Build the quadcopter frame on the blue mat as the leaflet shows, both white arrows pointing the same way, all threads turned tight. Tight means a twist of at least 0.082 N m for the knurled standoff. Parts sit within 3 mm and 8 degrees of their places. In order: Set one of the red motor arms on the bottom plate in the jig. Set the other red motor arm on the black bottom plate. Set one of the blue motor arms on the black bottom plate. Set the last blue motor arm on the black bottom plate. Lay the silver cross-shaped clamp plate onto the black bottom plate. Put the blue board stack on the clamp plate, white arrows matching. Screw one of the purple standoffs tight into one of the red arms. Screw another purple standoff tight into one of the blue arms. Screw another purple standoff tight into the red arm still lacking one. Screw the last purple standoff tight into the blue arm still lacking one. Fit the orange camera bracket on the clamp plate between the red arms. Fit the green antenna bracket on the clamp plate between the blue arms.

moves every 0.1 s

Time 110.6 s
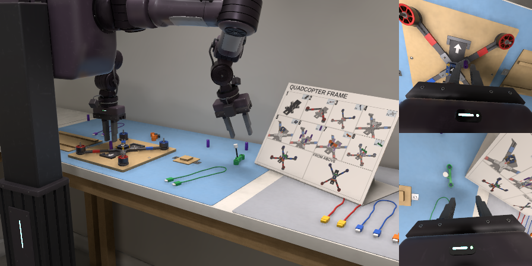C515 R537594590530595513593475472041e529497514 L423609624500600500410500544023e384488663

R476508553491476505500 L492484507501492500500
R475508556491475506500e514495576 L485488514502484500500
R475508556491475506500e504498573 L479493522503475500500
R475507556492474507500 L473494531504466500500
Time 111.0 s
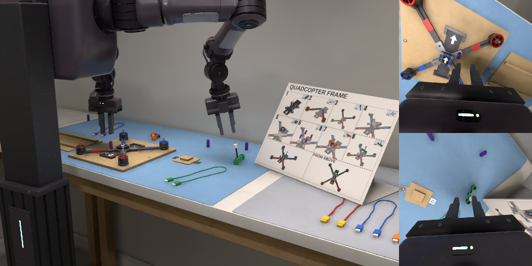C515 R526599613518598507598481511030e535495547 L417604630500600503402499521023e375484665

R475507556493474507500 L469494537505459499500e448508510
R476507554495475507500 L465494541506454498500e433522508
R477507552496476507500 L462494542507453497500e428525501
R481507543497480506500 L461493541507453496500e438513494
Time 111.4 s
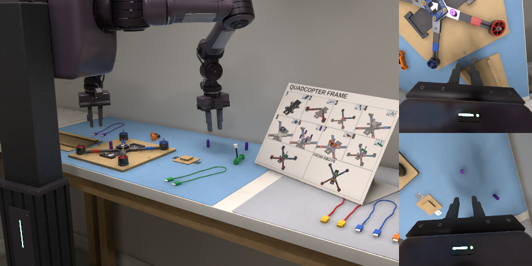C515 R515602637505600502587494548030e528496574 L403601648498599511410503456023e348491667

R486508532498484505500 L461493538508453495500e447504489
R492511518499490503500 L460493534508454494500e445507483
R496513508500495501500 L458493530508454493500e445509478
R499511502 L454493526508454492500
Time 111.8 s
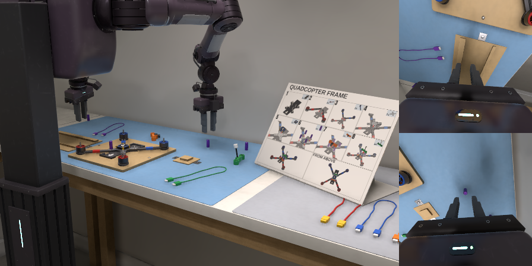C515 R511607648500600500578500563030e522499585 L384598663496598520462516409023e323494658

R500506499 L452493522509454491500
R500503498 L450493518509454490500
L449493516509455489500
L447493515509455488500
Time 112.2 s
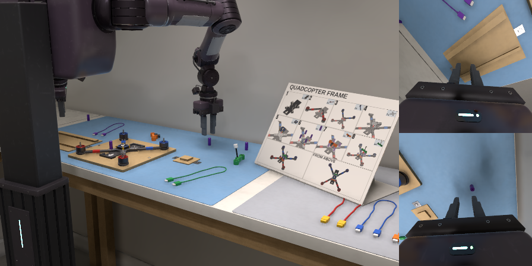C515 R511610648500600500578500563030e521500585 L362595672493596529532529410023e300496639

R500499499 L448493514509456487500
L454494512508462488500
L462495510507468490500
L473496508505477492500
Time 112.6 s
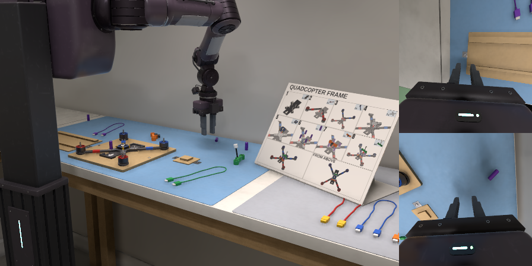C515 R510609648501600500578499563030e521500585 L343593677492593535578528444023e288499616

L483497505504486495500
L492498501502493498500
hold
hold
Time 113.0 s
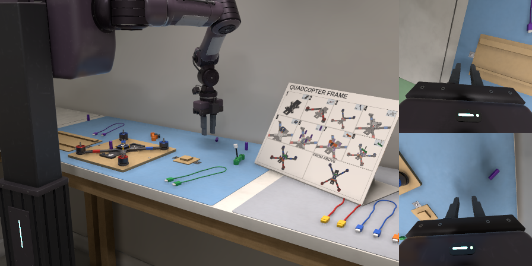C515 R511609648500600500578500563030e521500585 L337592679491592537589525461023e286499611

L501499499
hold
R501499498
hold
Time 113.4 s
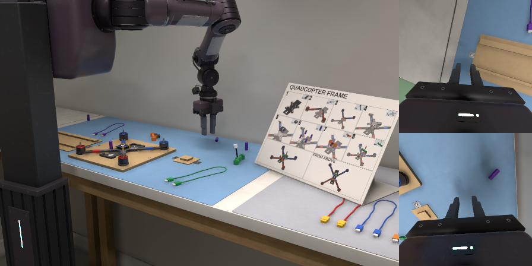C515 R511609648500600500578500563030e521500585 L337592679490592537589525461023e286499611

R501499498
hold
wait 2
R502500502503505500500
R504501507507510500500
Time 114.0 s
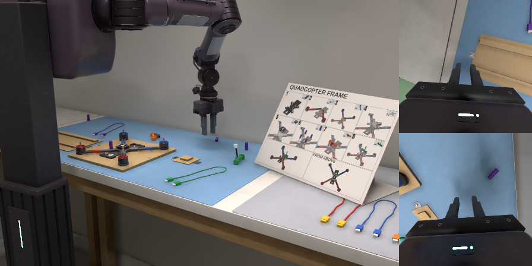C515 R511609648500600502580499560030e522500584 L337592679490592537589525461023e286499612

R507503512512517500500
R509504517517523501500
R511504520520528503500
R512503523522530505500
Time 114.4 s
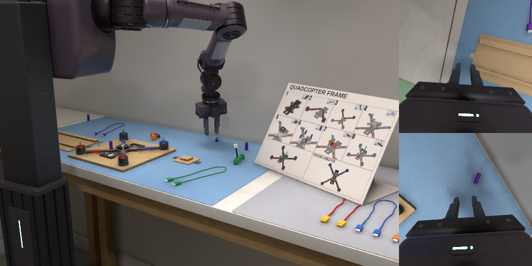C515 R514611656502597524595490529030e526505576 L337592679490592537589525461023e286499612

R512503522521528507500
R510502518519523507500
R507501513514516506500
R504500507509510504500
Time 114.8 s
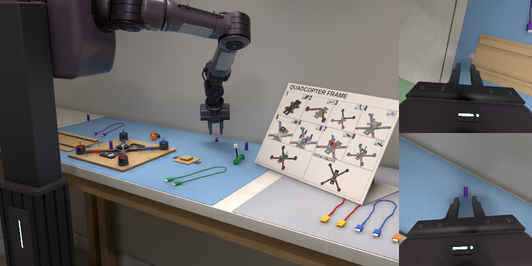C515 R518612664505588547600498493030e529511568 L337592679490592537589525461023e286499612

R502500503505505502500
hold
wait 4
R499499499
hold
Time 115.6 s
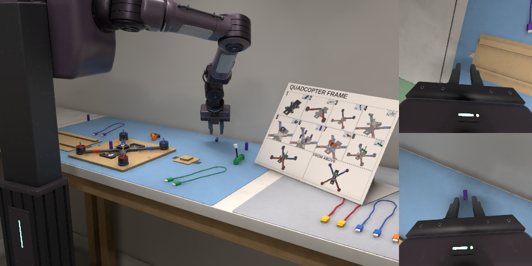C515 R519613665506586551599500489030e529512567 L337592679490592537589525461023e286499612

hold
R500500499
hold
R500501499
R501506503
R501512507
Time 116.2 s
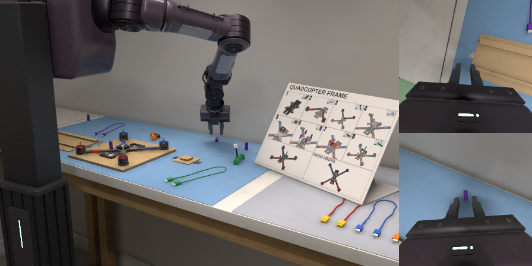C515 R519614666506586551599500489030e528513568 L337592679490592537589525461023e286499612

R501514508
R501513507
R501510505501500500500
R501508504
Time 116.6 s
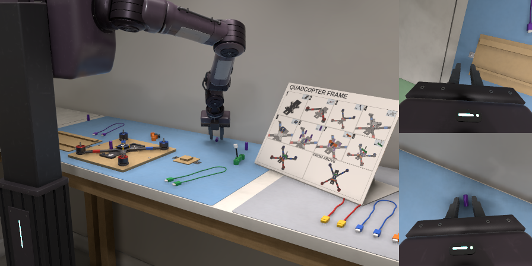C515 R519619670505586551599500489030e525517572 L337592679490592537589525461023e286499612

hold
L500499498
R501499499
R501499499500500500470
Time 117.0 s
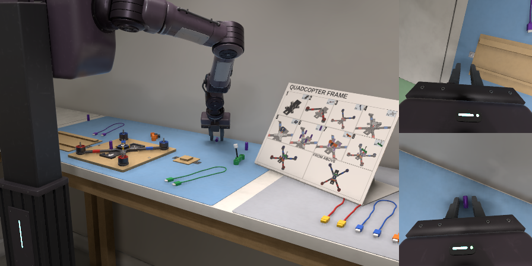C515 R519621671506586551599500489030e525517573 L337592679490592537589525461023e286499611

R500499499
hold
hold
hold
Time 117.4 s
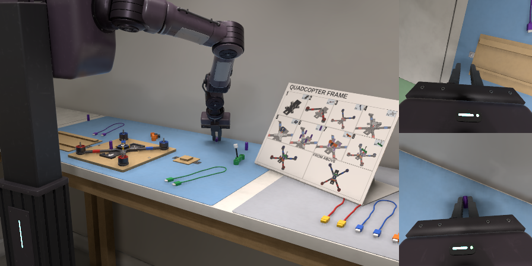C515 R519621671506586551599500489011e525517573 L337592679490592537589525461023e286499611

hold
hold
hold
R499493495500501500500
R498487490500502501500
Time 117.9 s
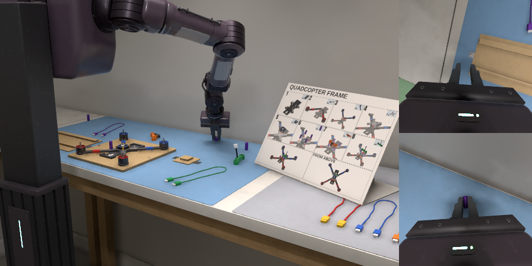C515 R519619670506586551599500488011e525517573 L337592679490592537589525461023e286499611

R497485485498508505500
R495487482496515511500
R494490479494524516500
R494494476492532520500e502500495
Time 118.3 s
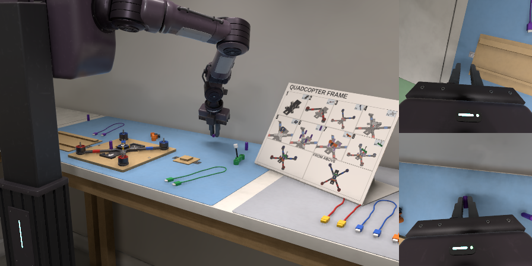C515 R517614661503590543590516460011e528515567 L337592679490592537589525461023e286499611

R493496474490539522500e501501497
R493496473488542522500
R492497472487543520500
R492496473486545518500
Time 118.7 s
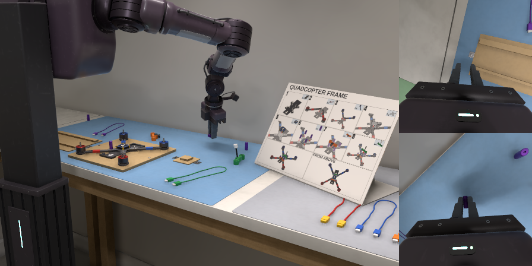C515 R514613650496597526540525412011e529516564 L337592679490592537589525461023e286499611

R492496473485545516500
R493497475484546514500
R494499477483546511500
R494499480483546509500e495503513
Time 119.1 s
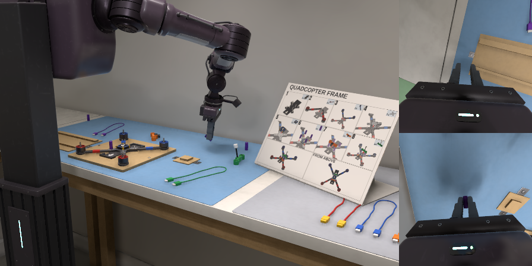C515 R511612640489599506470503405011e527519565 L337592679490592537589525461023e286499611

R494500483482546507500e493503518
R495501485481545505500e493496523
R495503485479545503500e492488528
R497502487479545500500e491485531
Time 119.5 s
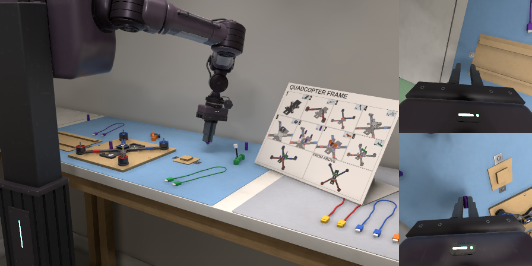C515 R509613633481597487417477449011e525516574 L337592679490592537589525461023e286499612

R497502488478545497500e488485533
R497502489477544495500e484487535
R497503489477543493500e480491536
R498504490477541492500e475496535
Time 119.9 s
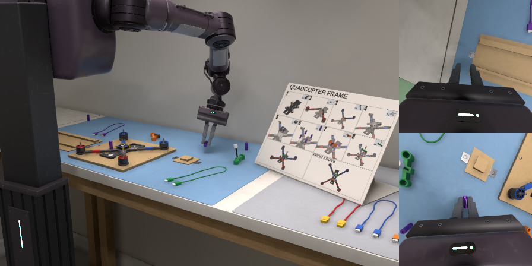C515 R508614629475592470403478511011e518511587 L337592679490592537589525461023e286499611

R498506491479535492500e472502532
R498508492483528492500e474508527
R498509494489518494500e478512519
R499510495494509497500e481514514
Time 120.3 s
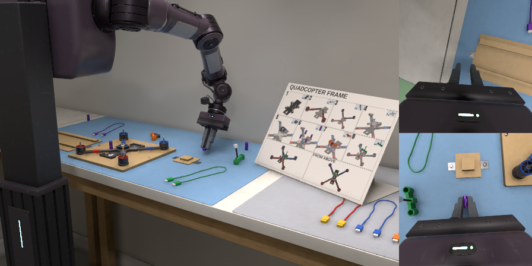C515 R507618627471586458417498555011e508513597 L337592679490592537589525461023e286499611

R500510496497504499500e484512509
R500508498
hold
R499501498
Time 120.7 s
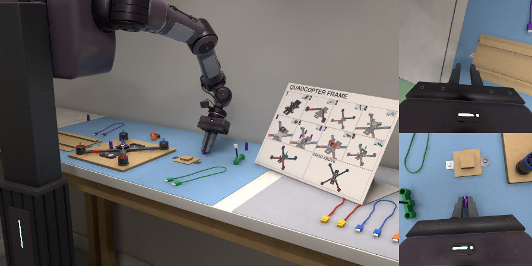C515 R508621627470586458418500557011e504516600 L337592679490592537589525461023e286499611

hold
hold
R499500497500500500515
hold
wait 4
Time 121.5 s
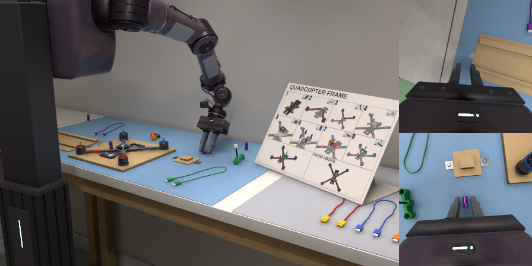C515 R507621627470586458418500557026e504516600 L337592679490592537589525461023e286499611

R500500497502500499500
R501499497505500496500
R501499496509500493500
R501498498514500490500
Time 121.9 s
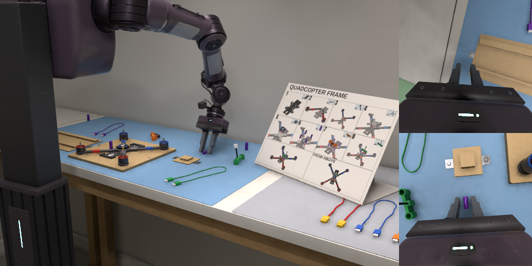C515 R508621626475590464418500557026e513512593 L337592679490592537589525461023e286499611

R501498501519500487500e536490454
R501498502522500484500
R501498501523500483500
R500498502523500484500
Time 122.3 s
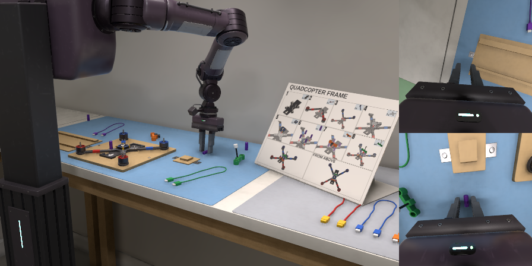C515 R508621627497600495418500557026e528508573 L337592679490592537589525461023e286500611

R500499502523500484500
R501499501523499483500
R501499500522500484500e506502475
R501498500520500486500
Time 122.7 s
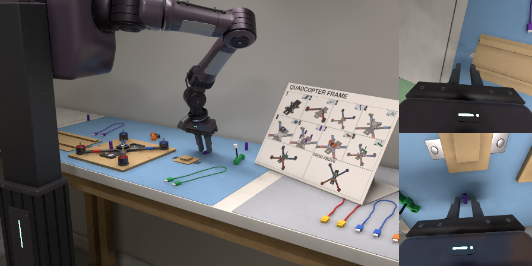C515 R508620628520594529418500557026e532509559 L337592679490592537589525461023e286500611

R501498500515500489500
R501499500510500492500
R501500500507500495500e500505494
R500500499505500497500
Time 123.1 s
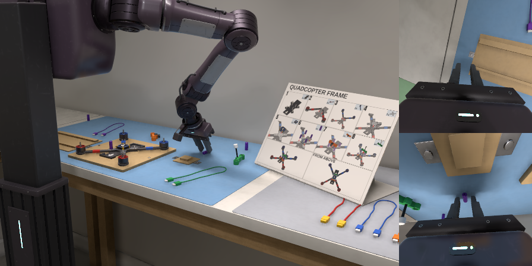C515 R509620628531584545418500557026e532511555 L337592679490592537589525461023e286499612

R500500499504499497500e499506495
R500500499504499497500
R500500499504500497500e499507495
R500500499504500497500
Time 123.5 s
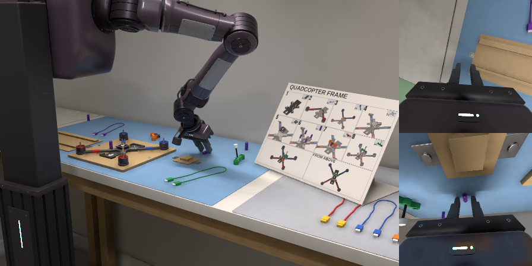C515 R509620628534580549418500557026e532513552 L337592679490592537589525461023e286499612

R500500499504500497500e499506497
R500500500504500497500
R500501499504500498500e498507499
R500501499504500498500
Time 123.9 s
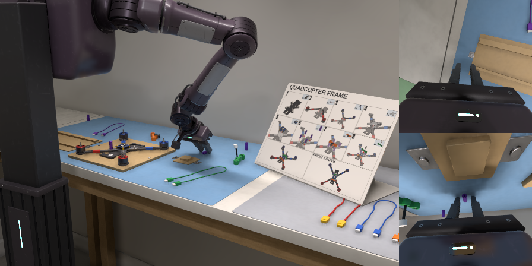C515 R508620629537575554418500557026e532515551 L337592679490592537589525461023e286499612

R501500498504500497500e498506501
R500500499504500497500
R500500499503500498500e498506501
R500500499
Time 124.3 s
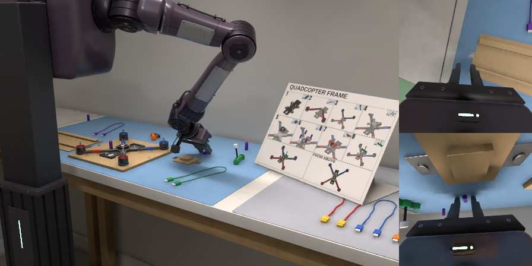C515 R509621629540571558418500557026e531518552 L337592679490592537589525461023e286499612

hold
hold
R500500499501500500474
Re499504498
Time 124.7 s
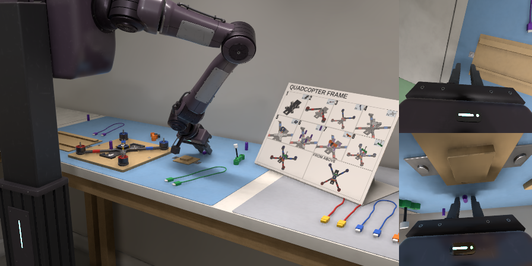C515 R509621629540571558418500557026e531518552 L337592679490592537589525461023e286499612

R500499499
hold
hold
hold
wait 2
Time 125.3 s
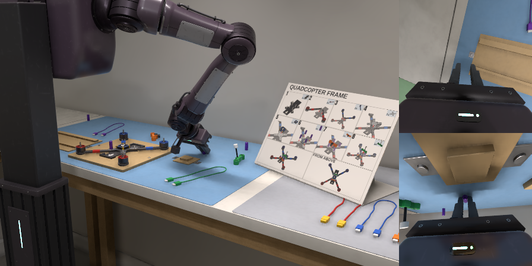C515 R509621629540571558418499557011e531519551 L337592679490592537589525461023e286499612

R500491499e501499492
R500483499500499499500e502497484
R501482498498497497500
R501484498496494495500
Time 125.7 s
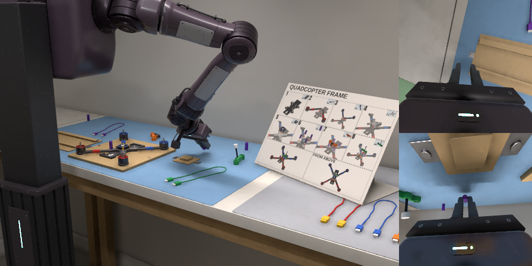C515 R509615628540571558417502555011e532517546 L337592679490592537589525461023e286499612

R500486499492487489500
R499489499488480484500
R500491499485474479500e501495499
R500492498483470476500e501496495
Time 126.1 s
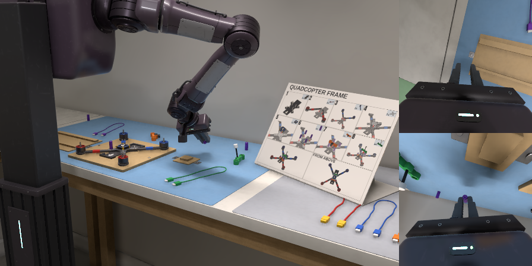C515 R509610629540571558408530527011e533513545 L337592679490592537589525461023e286499612

R500495497481468474500e501497498
R500496498481468474500e500499500
R499497498481468474500e500500499
R499498499481468474500e500500500
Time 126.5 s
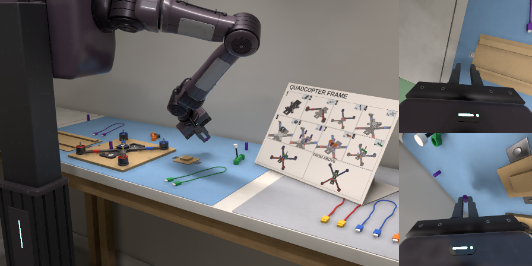C515 R509608628540571558428564472011e533512544 L337592679490592537589525461023e286499612

R500499499481468474500e500500500
R500500499481468474500e500500501
R500501498482468474500e500501502
R499502498482467474500e499503501
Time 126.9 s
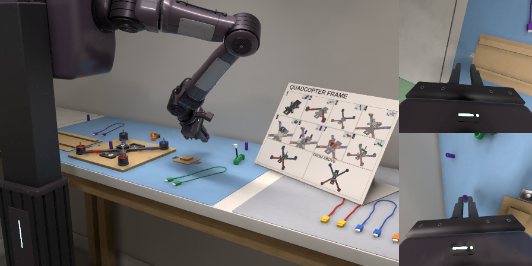C515 R509608628540571558481569430011e533512544 L337592679490592537589525461023e286499612

R499503498481467473500
R500504498481468473500e500501504
R500504499481468474500e499505500
R500506498482469475500e499505499
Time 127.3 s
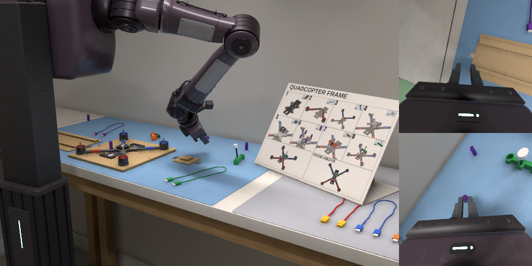C515 R508610628540570558536546419011e533514545 L337592679490592537589525461023e286499612

R500506498485474479500e499504503
R500507498488479483500e499504503
R499506499491484487500e498506502
R499506499493489491500
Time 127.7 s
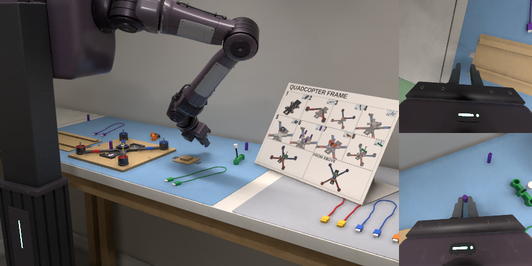C515 R508613628540570559575511435011e532516546 L337592679490592537589525461023e286499612

R500507499495492493500
R500509499496493494500e499504505
R500510499498495496500e498508502
R500510498499498499500e497509501
